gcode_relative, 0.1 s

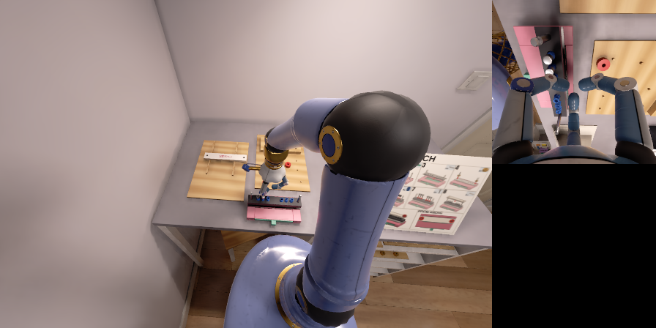R 394 98 86, -1 0 -100, 87 -50 -1, 17, tips 0 -16 132, 15 8 132, -14 8 132. Base. Head 5 52. Camera 14 157 704, 62 5 -78, 8 -100 0

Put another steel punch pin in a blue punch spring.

G91 G1 X23.2 Y-12.5 Z-1.2 A0.0 B0.0 C0.0 S17.7
